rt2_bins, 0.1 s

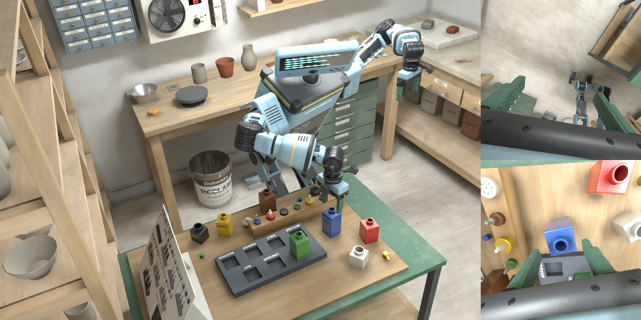R 541 -329 155, -1 0 -100, 99 -10 -1, 66. L 368 364 278, 0 0 -100, 0 -100 0, 110. Base. Camera 1330 -1248 1238, -67 46 -58, 62 78 -10

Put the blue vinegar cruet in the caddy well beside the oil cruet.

0 128 128 120 128 126 128 103 128 128 128 128 128 128 0 128 128 128
